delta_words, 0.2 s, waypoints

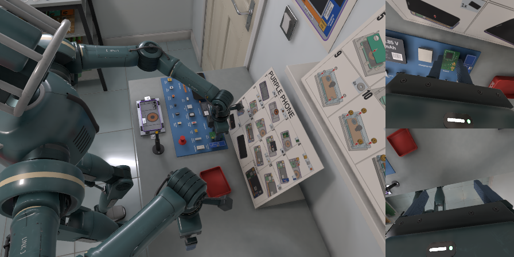R 8 723 218, 0 100 0, 22 0 -98, 110. L 132 982 653, -1 100 0, 21 0 -98, 33. Base. Camera 1004, 3 82 57, 100 -4 0

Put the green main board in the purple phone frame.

L up 4 ccw 1 close 2 B500500500
